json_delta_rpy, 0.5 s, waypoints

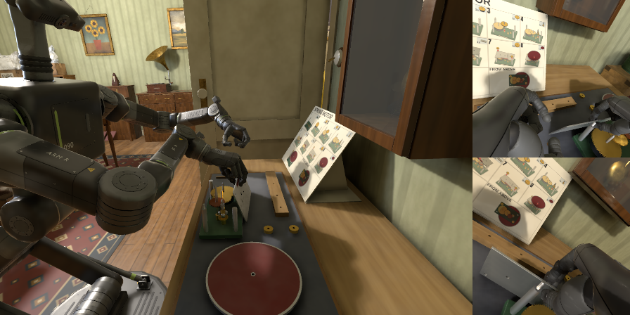R 551 43 97, 35 -3 -94, 93 -10 35, 0, tips 16 40 124, 22 52 126, 9 52 124, -10 40 61, -21 40 55. L 537 214 159, -14 -81 -57, -99 17 1, 13, tips 17 -27 106, 17 -66 108, 6 -43 75, -10 -40 66, -21 -39 60. Base. Camera 568 -627 431, -3 94 -35, 100 2 -3

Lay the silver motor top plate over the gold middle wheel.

{"right": {"position": {"x": 6.8, "y": 0.9, "z": 10.8}, "rotation": {"roll": -0.7, "pitch": -4.0, "yaw": 0.6}, "thumb": {"thumb_x": 3.6, "thumb_y": 28.1, "thumb_z": -14.0}, "index": {"index_x": -2.1, "index_y": -15.1, "index_z": -7.6}, "middle": {"middle_x": -3.4, "middle_y": -12.8, "middle_z": -7.0}, "ring": {"ring_x": 0.0, "ring_y": 0.9, "ring_z": -3.6}, "little": {"little_x": -0.2, "little_y": 0.8, "little_z": -2.5}}, "left": {"position": {"x": -0.1, "y": 0.1, "z": -0.1}, "thumb": {"thumb_x": 0.0, "thumb_y": 0.1, "thumb_z": 0.0}, "index": {"index_x": 0.0, "index_y": 0.0, "index_z": -0.1}, "middle": {"middle_x": -0.3, "middle_y": -0.1, "middle_z": -0.5}, "ring": {"ring_x": -0.1, "ring_y": -0.2, "ring_z": 0.0}, "little": {"little_x": -0.1, "little_y": 0.0, "little_z": 0.1}}, "base": {"forward": 0.0, "left": 0.2, "turn_left": 0.0}}
